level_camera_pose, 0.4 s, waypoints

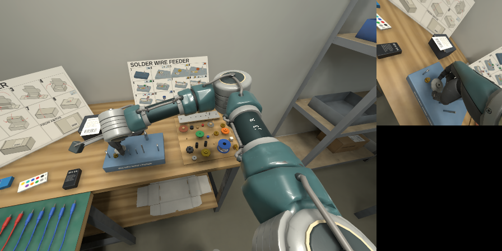R -268 462 346, 0 100 1, -64 0 77, 21, tips 15 23 124, 14 71 125, 6 45 62, -11 43 56, -22 42 51. Base. Head -31 44. Camera 550, 0 70 72, 100 0 0
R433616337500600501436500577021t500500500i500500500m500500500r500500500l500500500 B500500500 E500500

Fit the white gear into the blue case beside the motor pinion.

R433618337501600501436500576006t501515496i503485497m500499501
